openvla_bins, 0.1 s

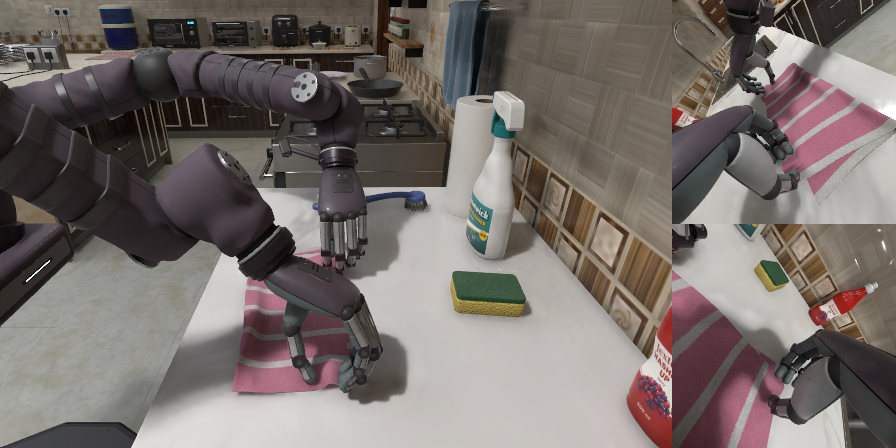R -10 173 487, 5 97 23, 100 -5 1, 24, tips 14 22 140, 21 62 140, 4 61 140, -13 61 136, -28 63 121. L -8 56 709, 1 88 47, -5 -47 88, 22, tips 15 -23 139, 21 -61 141, 4 -61 141, -13 -61 136, -28 -63 121. Camera 1306, -1 -88 -47

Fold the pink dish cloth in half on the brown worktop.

127 128 128 128 128 128 36 128 129 128 128 128 128 128 128 128 128 127 128 128 127 128 128 128 127 128 128 128 33 128 128 128 128 129 128 128 129 128 128 129 128 128 129 128
